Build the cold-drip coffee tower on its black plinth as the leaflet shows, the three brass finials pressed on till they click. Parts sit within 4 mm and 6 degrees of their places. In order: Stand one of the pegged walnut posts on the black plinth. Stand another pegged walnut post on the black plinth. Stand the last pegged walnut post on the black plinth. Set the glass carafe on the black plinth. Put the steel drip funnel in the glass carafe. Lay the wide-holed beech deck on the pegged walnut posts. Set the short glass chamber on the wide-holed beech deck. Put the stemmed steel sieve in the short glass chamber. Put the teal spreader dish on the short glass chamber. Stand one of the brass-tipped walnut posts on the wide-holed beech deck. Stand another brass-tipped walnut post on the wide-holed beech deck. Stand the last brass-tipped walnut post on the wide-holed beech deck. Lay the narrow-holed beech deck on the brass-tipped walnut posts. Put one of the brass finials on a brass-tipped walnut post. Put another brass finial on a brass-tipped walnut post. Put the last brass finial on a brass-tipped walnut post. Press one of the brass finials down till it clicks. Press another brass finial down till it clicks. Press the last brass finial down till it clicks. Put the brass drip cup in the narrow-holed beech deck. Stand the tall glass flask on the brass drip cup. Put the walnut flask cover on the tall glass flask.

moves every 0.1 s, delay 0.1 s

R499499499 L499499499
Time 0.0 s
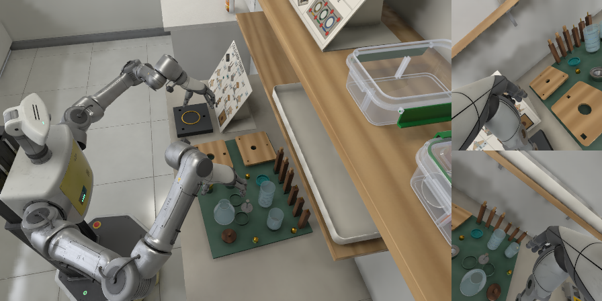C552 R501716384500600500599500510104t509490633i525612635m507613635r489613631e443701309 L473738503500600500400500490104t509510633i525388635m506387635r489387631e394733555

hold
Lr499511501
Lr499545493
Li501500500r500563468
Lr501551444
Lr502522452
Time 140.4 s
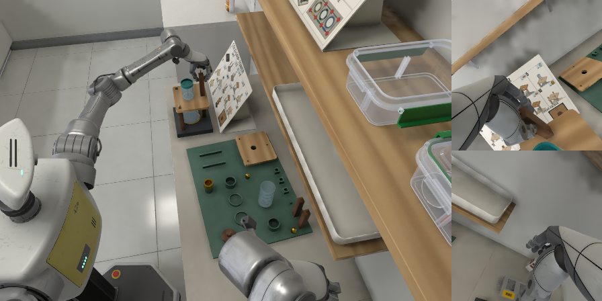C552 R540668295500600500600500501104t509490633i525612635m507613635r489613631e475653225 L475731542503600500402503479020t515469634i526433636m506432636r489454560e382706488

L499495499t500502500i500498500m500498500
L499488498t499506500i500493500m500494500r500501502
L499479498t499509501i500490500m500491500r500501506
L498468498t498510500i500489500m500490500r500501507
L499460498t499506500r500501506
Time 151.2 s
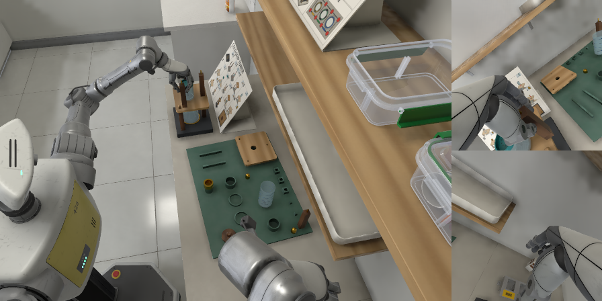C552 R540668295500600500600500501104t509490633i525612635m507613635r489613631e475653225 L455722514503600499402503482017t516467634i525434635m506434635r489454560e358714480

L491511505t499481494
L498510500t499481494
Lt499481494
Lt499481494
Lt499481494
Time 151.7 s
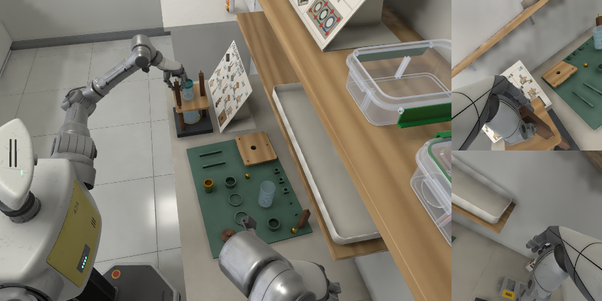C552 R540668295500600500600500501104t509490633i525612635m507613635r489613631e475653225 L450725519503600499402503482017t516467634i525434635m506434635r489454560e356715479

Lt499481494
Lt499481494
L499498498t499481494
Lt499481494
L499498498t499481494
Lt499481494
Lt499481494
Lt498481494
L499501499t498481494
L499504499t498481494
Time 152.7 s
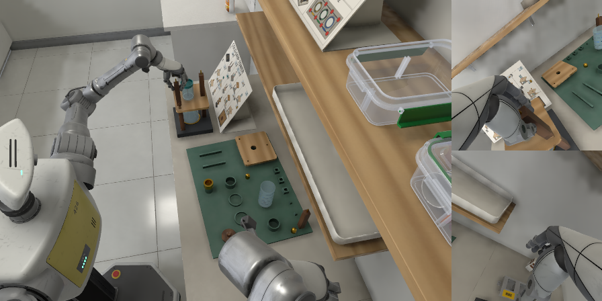C552 R540668295500600500600500501104t509490633i525612635m507613635r489613631e475653225 L450724518503600499402503482017t516467634i525434635m506434635r489454560e356715479

L499506499500500499500t498481494
L499506499t498481494
L499507499t498481494
L499510499t498481494
L499509498t498481494
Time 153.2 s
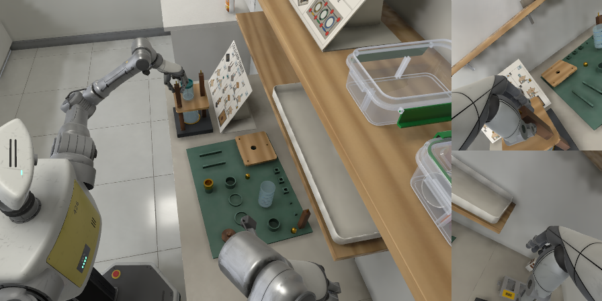C552 R540668295500600500600500501104t509490633i525612635m507613635r489613631e475653225 L450728518503600499402503482017t516467634i525434635m506434635r489454560e355717478

Lt498481494
Lt498481494m500508497
Lt498481494
Lt498481494
Lt499490497i499505498m500504498
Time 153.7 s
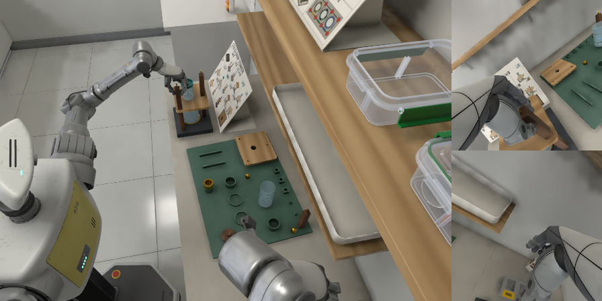C552 R540668294500600500600500501104t509490633i525612635m507613635r489613631e475653225 L450731518503600499402503482017t516467634i525434635m507434635r489454560e355719477

Lt500501500i499500500m499500500
L498498499i500499500
L498497499m500499500
L499497499t500500499i500499500
L499496499t500501500i500499500m500499500
L499491499t499504500i500495500m500495500
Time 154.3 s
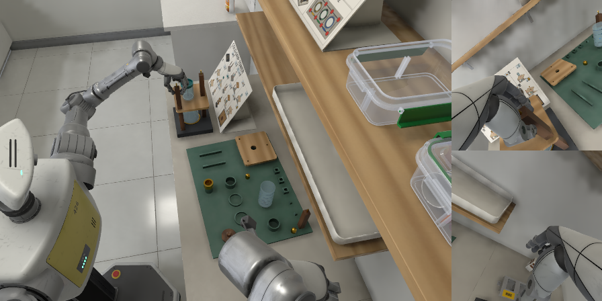C552 R540668295500600500600500501104t509490633i525612635m507613635r489613631e475653225 L450730518503600499402503482021t515469634i525431635m507432636r489454560e355718477

L499482499t499508500i500492500m500491500r500502505
L499471499t498510500i500489500m500489500r500501506
L499461499t499507500m500492500r500501506
L504462490r500501506
L512473475
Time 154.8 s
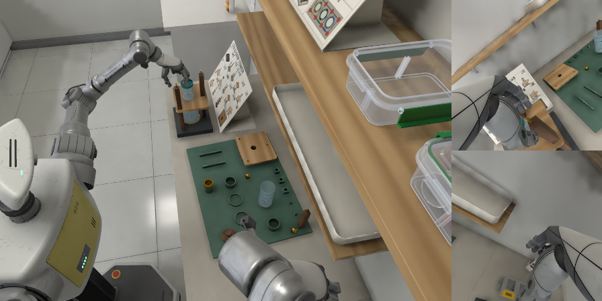C552 R540668295500600500600500501104t509490633i525612635m507613635r489613631e475653225 L450717518504600500402503482043t514479634i525420635m507420636r489455567e357713480

L522487462r500501503
L530498457
L534505457499499500500
L536510459
L538512460
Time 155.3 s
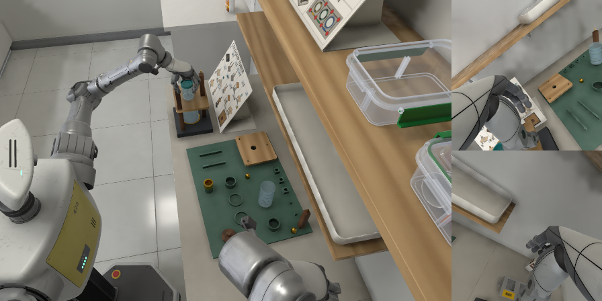C552 R540668294500600500600500501104t509490633i525612635m507613635r489613631e475653225 L465714499503600499402503481045t514480634i525419635m507419636r489457571e362709483

L539514462500499499500
L539514462
L539514462500499499500
L539513462
L539513462500499499500
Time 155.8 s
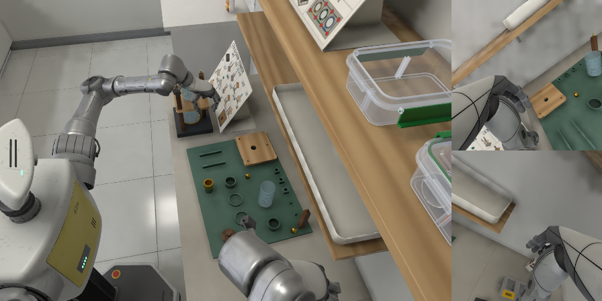C552 R540668294500600500600500501104t509490633i525612635m507613635r489613631e475653225 L486722480502600499402502479045t514480634i525419635m507419636r489457571e376704487

L539513462
L539512462500499499500
L539511461500499499500
L538511461500499499500
L538511461500499499500
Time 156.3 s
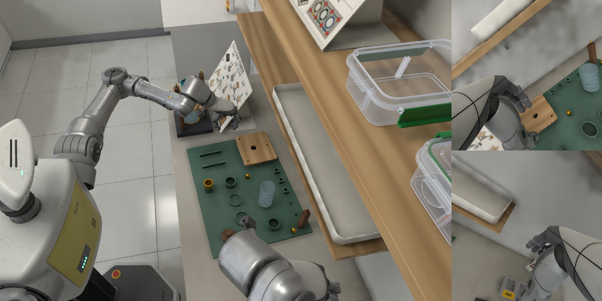C552 R540668294500600500600500501104t509490633i525612635m507613635r489613631e475653225 L507729461502600500403502478045t514480634i525419635m507419636r489457571e397696490

L538511460500499499500
L539511459500499499500
L539512459
L538513459
L537514460500499499500
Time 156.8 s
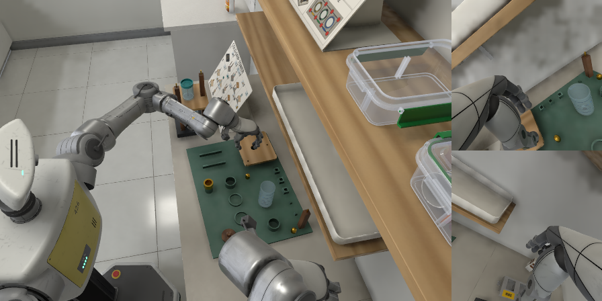C552 R540668295500600500600500501104t509490633i525612635m507613635r489613631e475653225 L527736441502600500403502476045t514480634i525419635m507419636r489457571e425707482

L537515461
L537517462
L537519463
L537521464
L537523465500499499500
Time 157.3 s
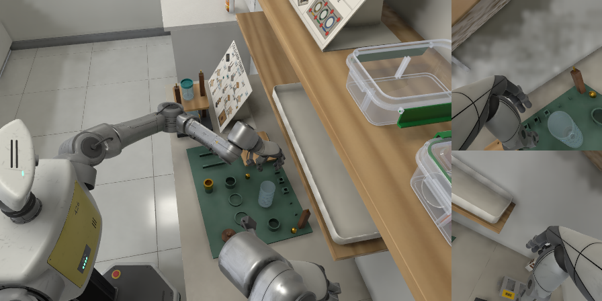C552 R540668294500600500600500501104t509490633i525612635m507613635r489613631e475653225 L548745422502600500403502475045t514480634i525419635m507419636r489457571e448718466

L537525467
L536528469
L536530470
L534532473
L531532476
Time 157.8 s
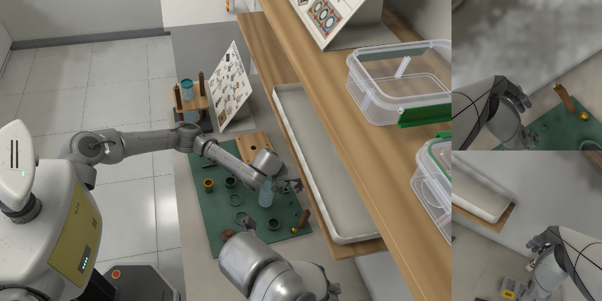C552 R540668294500600500600500501104t509490633i525612635m507613635r489613631e475653225 L568759406502600500403502474045t514480634i525419635m507419636r489457571e465724446

L525528481
L519522487
L511514494
L503507499
hold
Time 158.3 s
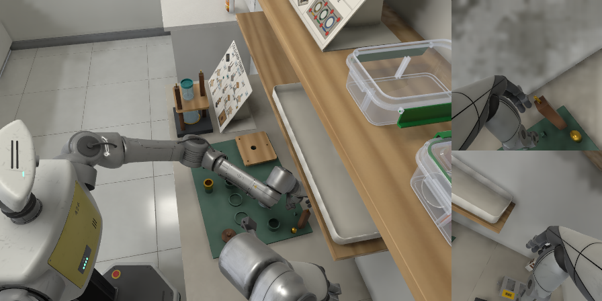C552 R540668294500600500600500501104t509490633i525612635m507613635r489613631e475653225 L579770398502600500403502474045t514480634i525419635m507419636r489457571e472727431

hold
L499499501
L500500497t500497500i500503500m500504500
L503502490t501493500i500505500m500506500
L504503485501499499500t501494500m500506500e508497485
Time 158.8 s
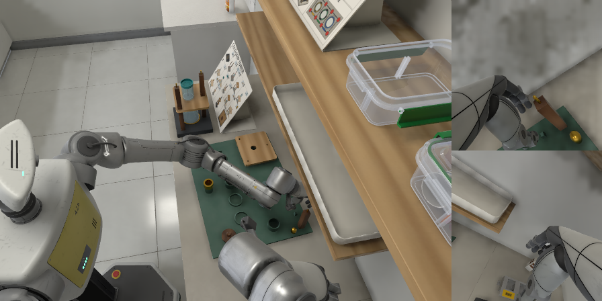C552 R540668294500600500600500501104t509490633i525612635m507613635r489613631e475653225 L579771397503600500403503474041t514479634i525421635m507421636r489457571e472728431

L504502483i500505500m500506500
L503501485t500497500i500505500
L502502486t500497500
L501501489t500497501
L500499494t500496500i500502500m500502499
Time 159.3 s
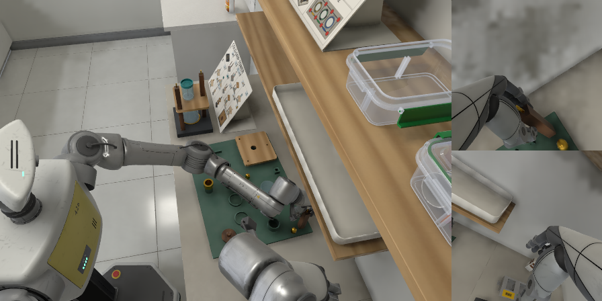C552 R540668294500600500600500501104t509490633i525612635m507613635r489613631e475653225 L581773389503600501404503473027t515472634i525428635m507429636r489457571e475727425

Lt500499500i501500500m500500499
Lm500499500
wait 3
L498500502
hold
hold
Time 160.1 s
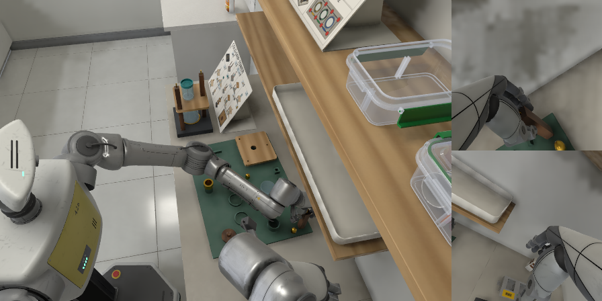C552 R540668294500600500600500501104t509490633i525612635m507613635r489613631e475653225 L582773389503600501404504473026t515470634i526428635m507428635r489457571e476727423

hold
Lt501497500i499504500m500504500
Lt501495500i499505500m500505500
Li500505500m500505500
Lt500501500m500505500
Lt501493498i500503499m500503498
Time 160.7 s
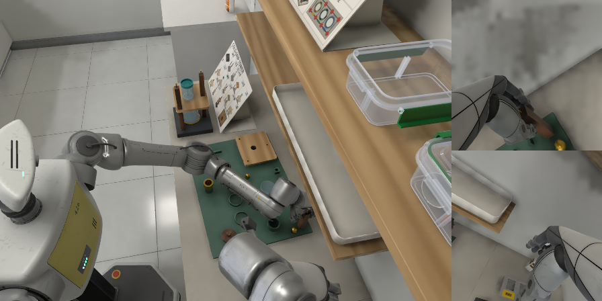C552 R540668294500600500600500501104t509490633i525612635m507613635r489613631e475653225 L581773389503600501404504473020t515468635i526432636m507432636r489457571e475727424

Lt501485496i499506498m500505497r500500497
Lt502478493i498508497m500507496
Lt502480494m500508497r500500497
L499495500t502480494i498510497m499510497r500500497
L499490500t502481494m499510496r500500497
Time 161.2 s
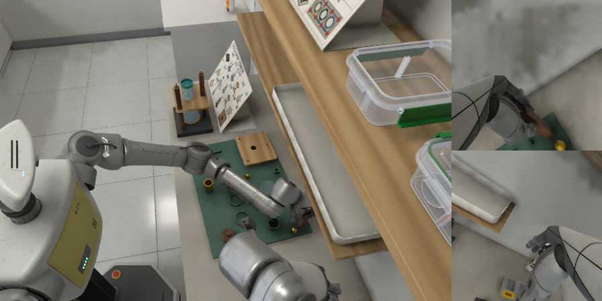C552 R540668294500600500600500501104t509490633i525612635m507613635r489613631e475653225 L581773389503600501404504473017t516466634i525433635m507433635r489457568e476727424

L499486500t502481494r500500497
L498486500t502481494r500499497
L498488501t502481494m500509496r500499497
Lt502481494r500499497
Lt502481494r500499498
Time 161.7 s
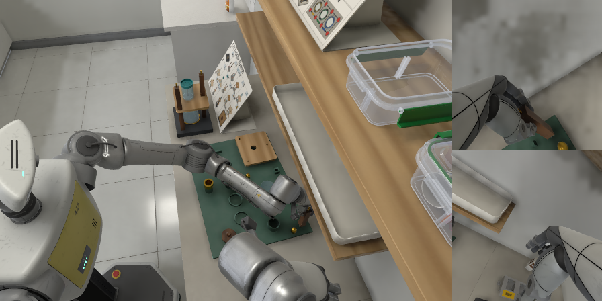C552 R540668294500600500600500501104t509490633i525612635m507613635r489613631e475653225 L581767389504600501404504473017t516466634i525433635m507433635r489456563e476725425

L499499500t502481494r500499499
Lt501481494r500498499
L495497505t501481494
L489495513t501481494
L481492524t501481494
L475488534t501481494
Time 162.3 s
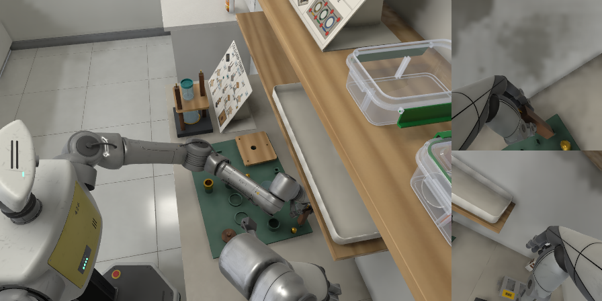C552 R540668294500600500600500501104t509490633i525612635m507613635r489613631e475653225 L580766391504600501404504473017t516466634i525433635m507433635r489453560e475726427

L472484542t501481494
L472481545499501501500t501481494i499510497e478493542
L472480546t501481494e477489542
L472478546t501481494
L472479546t501481494
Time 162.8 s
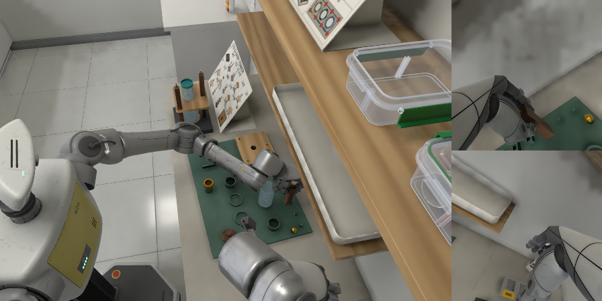C552 R540668294500600500600500501104t509490633i525612635m507613635r489613631e475653224 L566759411504600501404504474017t516466634i526433635m507433635r489453560e463725448

L472478545t501481494
L471478545t501481494
L470477545t501481494
L469477544500501500500t501481494e468479533
L468478543t501481494
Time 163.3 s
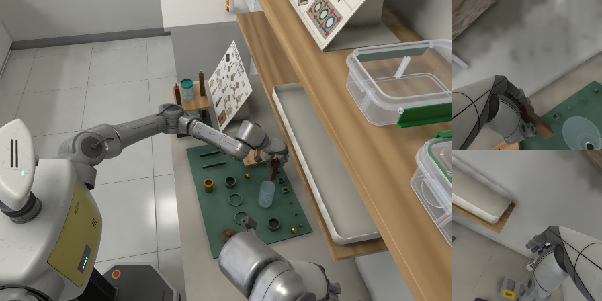C552 R540668294500600500600500501104t509490633i525612635m507613635r489613631e475653225 L552748435504600501404504474017t516466634i526433635m507433635r489453560e447718467

L467478542t501481494
L467478541t501481494
L466479540500501501500t501481494
L465479539t501481494
L463479540t501481494
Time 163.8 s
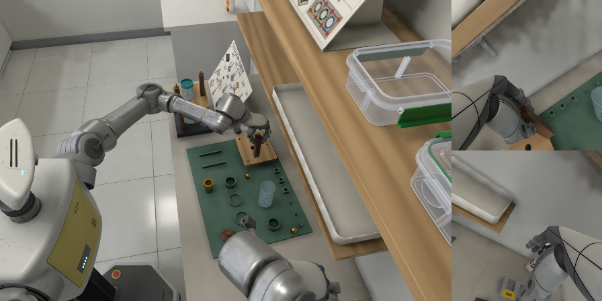C552 R540668294500600500600500501104t509490633i525612635m507613635r489613631e475653225 L535738456504600500403504476017t516466634i526433635m507433635r489453560e426706482

L462480539t501481494
L462480537t501481494
L462480537500501500500t501481494
L461480536t501481493
Re502502502 L460480535500501501500t501481493e460482502
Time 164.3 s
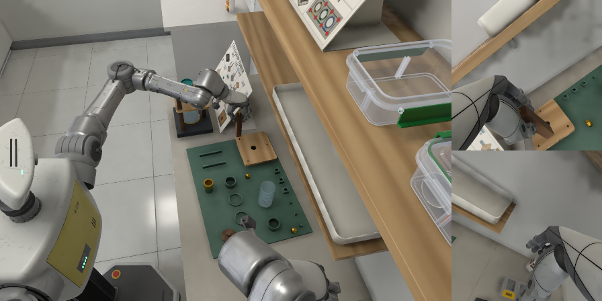C552 R540668295500600500600500501104t509490633i525612635m507613635r489613631e475653225 L516728477504600500403504477017t516466634i526433635m507433635r489453560e402687490

L460481534t501481494e465505501
L460482535t501481494
L459482536500500501500t502481494
L458481536500501501500t502480494
L458482536t502480494
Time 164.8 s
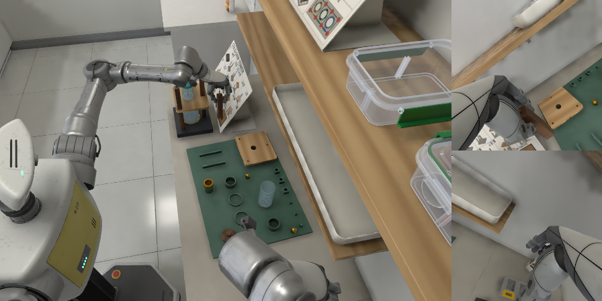C552 R540668295500600500600500501104t509490633i525612635m507613635r489613631e475653225 L493717497504600500403504478017t516466634i526433635m507433635r489453560e379691490

L458482535t502480494
L458483535500500501500t502481494
L458483535t502481494
L458484537500501501500t502480494
L459485537t502480494e487500497
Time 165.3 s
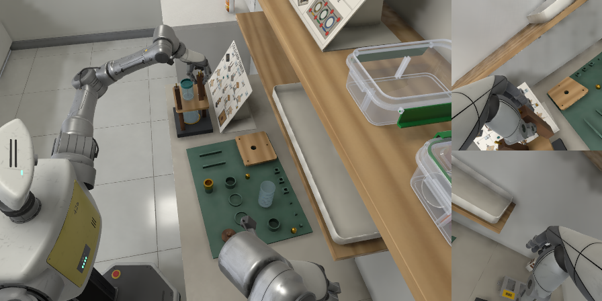C552 R540668294500600500600500501104t509490633i525612635m507613635r489613631e475653225 L472708515504600500402504479017t516466634i526433635m507433635r489453560e369697487

L459488538t502480494
L459489539500500501500t502480493
L461495541t502480493
L464503543500500501500t502481493
L469515543t502481493
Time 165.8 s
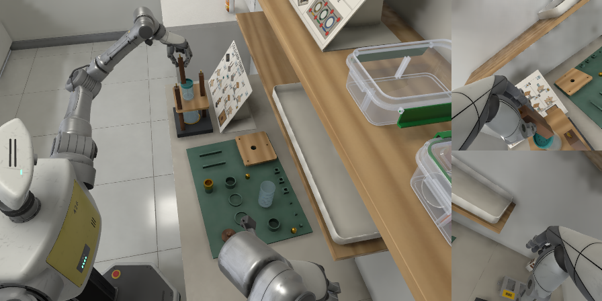C552 R540668294500600500600500501104t509490633i525612635m507613635r489613631e475653225 L452702535505600500402504481017t516466634i526433636m507433635r489453560e365696486

L476529539500500501500t502481494
L483538533t502481494
L489542524t502481494
L494537514t502481494
L497529505t502481494
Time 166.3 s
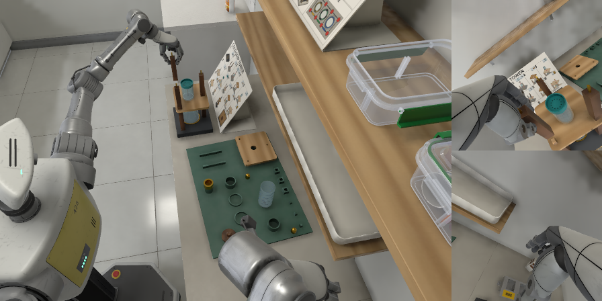C552 R540668295500600500600500501104t509490633i525612635m507613635r489613631e475653225 L443716552504600499402504481017t516466634i526433635m507433635r489453560e366699486

L498517500t502481494e499506499
L498508498t502481494
Lt502481494
Lt502481494
Lt502481494
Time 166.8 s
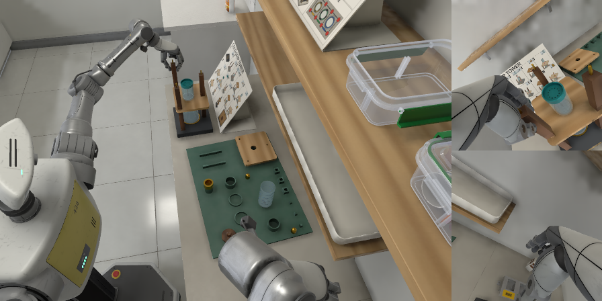C552 R540668294500600500600500501104t509490633i525612635m507613635r489613631e475653225 L442725553504600499402503481017t516466634i526433635m507433635r489453560e366702486

Lt502481494
Lt502481494
L499498497t502481494
Lt502481494
L499498498t502481494
Lt502481494
Lt502481494
Lt502481494
L499500499t502481494
L498503499500499499500t502481494
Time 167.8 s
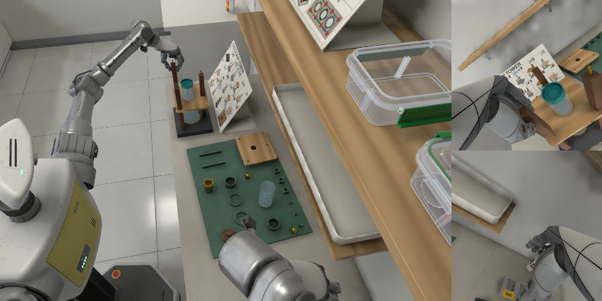C552 R540668295500600500600500501104t509490633i525612635m507613635r489613631e475653225 L442725553503600499402503481017t516466634i526433635m507433635r489453560e365703485

L498504499500498499500t502481494
L499505499t502481494
L499505499t502481494
L499506498t502481494
L499507498t502481494
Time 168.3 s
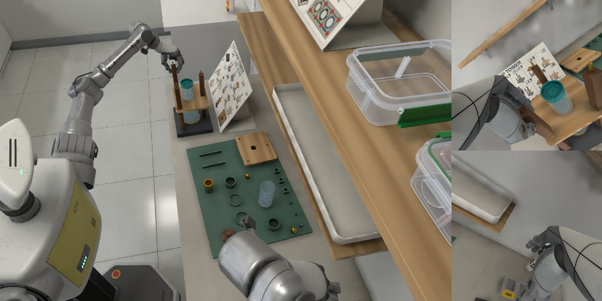C552 R540668295500600500600500501104t509490633i525612635m507613635r489613631e475653225 L442728553504600499402504479017t516466634i526433635m507433635r489453560e365705485

L499508499t502481494
L499505499t502481494
L499501499501500500500t502481494
Lt502481494
Lt502481494
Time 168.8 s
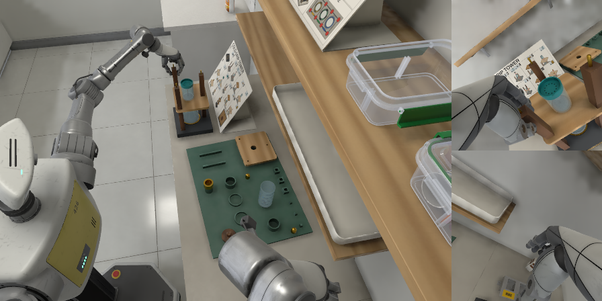C552 R540668294500600500600500501104t509490633i525612635m507613635r489613631e475653225 L442731553504600500402504479017t516466634i526433635m507433635r489453560e365706484

Lt501485496i499507498m499507498
Lt500495499i500503499m500502499
L498498499t500501500i500499500m500499500
hold
L499497499i500499500m500499500
Lt500500499i500499500
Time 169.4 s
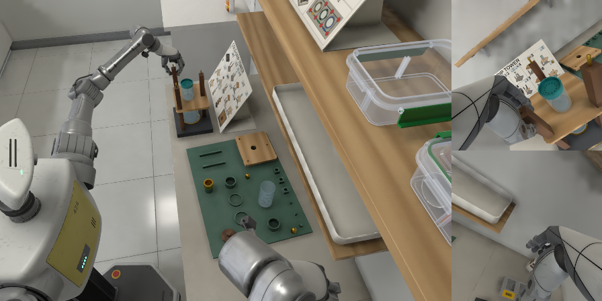C552 R540668295500600500600500501104t509490633i525612635m507613635r489613631e475653225 L442731553504600500402504479020t515468634i526432636m507432636r489453560e364706484

L499494498t500502500i500497500m500497500
L499486498t499507500i500493500m500494500r500501503
L499477499t498509500i500491500m500491500r500501506
L499466499t498511500i500490500m500490500r500501506
L500460496t498510500i500490500m500489500r500501506
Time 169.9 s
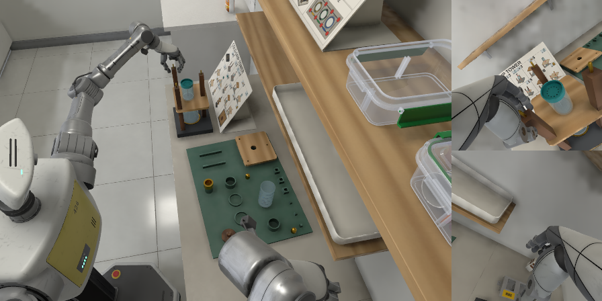C552 R540668295500600500600500501104t509490633i525612635m507613635r489613631e475653225 L442724553504600500402504479036t514476634i526423636m507423636r489454565e365702485

L507464483t498511500i500489500m500489500r500502505
L516475469t498511500i500489500m500489500
L526487460t498511500i500489500m500489500r500501502e498499500
L532497457t498510500i500489500m500489500
L536506459499500500500t499508500i500491500m500491500
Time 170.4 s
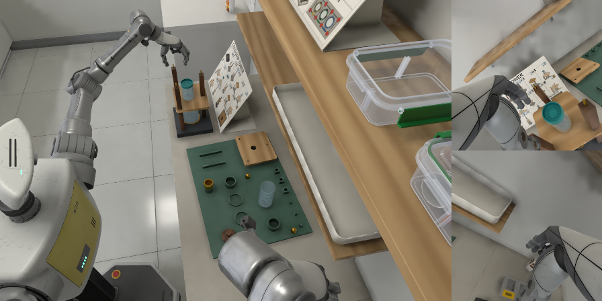C552 R540668294500600500600500501104t509490633i525612635m507613635r489613631e475653225 L449711543504600501402504479068t512492634i526407636m507407636r489457571e365699486

L539512462499499500500
L540517465
L541520468500499500500
L541523471
L541525472500499500500
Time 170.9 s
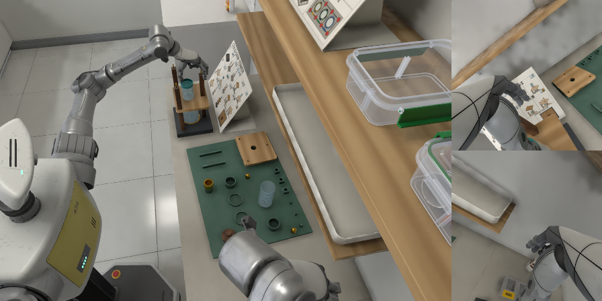C552 R540668295500600500600500501104t509490633i525612635m507613635r489613631e475653225 L472719523502600500403502477085t510500634i526398636m507398636r489457571e371701487

L540528474
L540529476500499500500
L540530478e529499503
L540531480500499499500
L540533481500499499500
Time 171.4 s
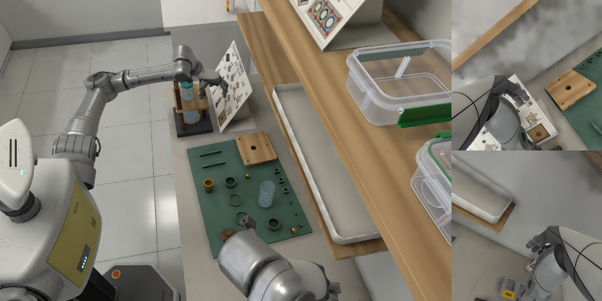C552 R540668294500600500600500501104t509490633i525612635m507613635r489613631e475653225 L492733512501600500403501476085t510500634i526398636m507398636r489457571e382700489

L540534482
L540533483500499500500
L540534483
L539535483
L539536483
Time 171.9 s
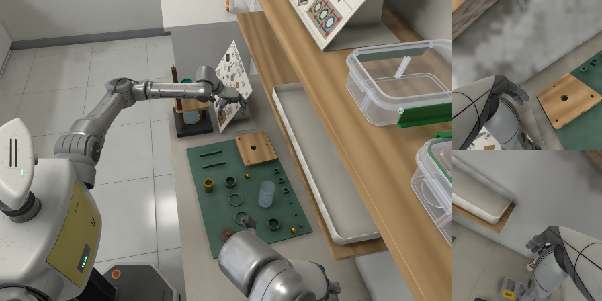C552 R540668295500600500600500501104t509490633i525612635m507613635r489613631e475653225 L513751504500600499403499474085t510500634i526398636m507398636r489457571e400708487

L539535484501499499500
L540535484
L540535483
L540535483
L537533483
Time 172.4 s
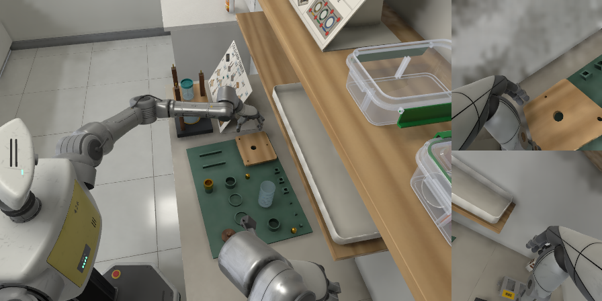C552 R540668294500600500600500501104t509490633i525612635m507613635r489613631e475653225 L536771495500600499404500474085t510500634i526398636m507398636r489457571e426724475

L534529484
L527522486501500500500
L519515490
L509508494
hold
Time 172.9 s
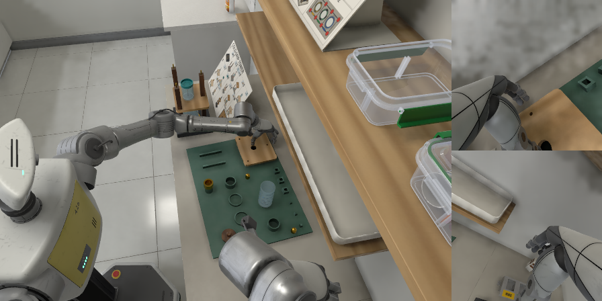C552 R540668294500600500600500501104t509490633i525612635m507613635r489613631e475653225 L550783489499600499404499474085t510500634i526398636m507398636r489457571e439729466

hold
hold
L499506499m500501500
L499513499500500499500t500501500i500499500m499500500
L499516499t500493500i499502500m500504499r500500499
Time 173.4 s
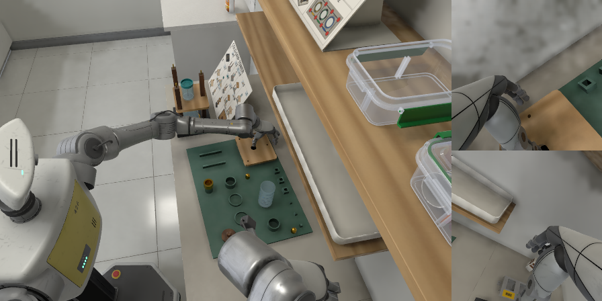C552 R540668294500600500600500501104t509490633i525612635m507613635r489613631e475653225 L551785489500600500404500474085t510500634i526398636m507398636r489457571e440730465

L499514499t500500499i499500500m500501500r500500501
L498508499t500499500i500503500m500501500r500500501
Lt500491500i500505500m500505500r500500499
Lt501480500i500510500m500511499r500500497
L499498499t500502500i500499500m500499500r499500500
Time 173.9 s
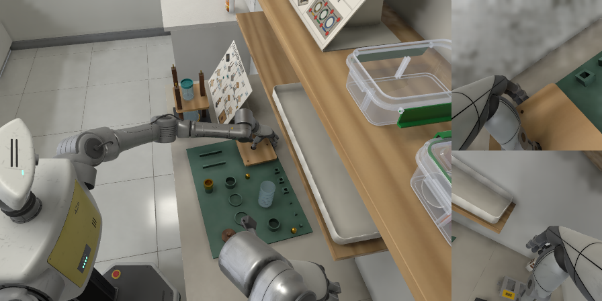C552 R540668295500600500600500501104t509490633i525612635m507613635r489613631e475653225 L551791489500600500404500474074t511493634i525403636m507403635r489457571e440732463

Lr500500501
Lt500497500i500501500m500502500
Lt501483499i500508500m500509499r500500498
Lt502472497i499514500m500515498r500500497
Lt502470496i499514500m499515498r500500497
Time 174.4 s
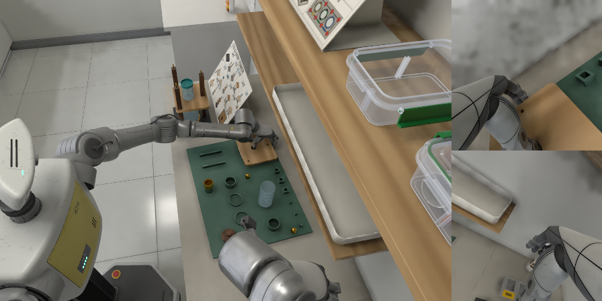C552 R540668294500600500600500501104t509490633i525612635m507613635r489613631e475653225 L551791489500600500404500474073t512492634i526403636m507404635r489457570e440732463

L499497499t502470496i499516499m499517498r500500497
L499492499t502471496r500500497
L499486499t501471496r500500497
L498482499t502470496i499514500r500499497
L498482499t502469496m500515498r500499497
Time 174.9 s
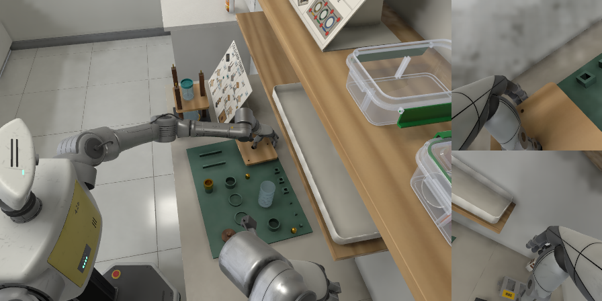C552 R540668295500600500600500501104t509490633i525612635m507613635r489613631e475653225 L551789489501600500404500474070t512492634i526405635m507405635r489457565e439731465

L499487499t502469496r500499497
Lt501470496r500499498
Lt501470496
Lt501470496r500498499
L497496498t501470496
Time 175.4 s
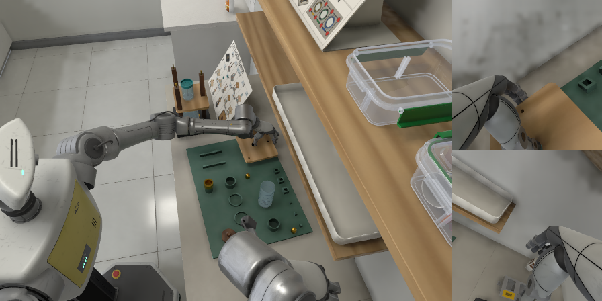C552 R540668295500600500600500501104t509490633i525612635m507613635r489613631e475653225 L551785489501600500404501474071t512492634i526405636m507405635r489455561e439730465

L492488497t501470496
L486479496t501470496
L481472496t501470496
L478469495t501470496
L477466497t501469496
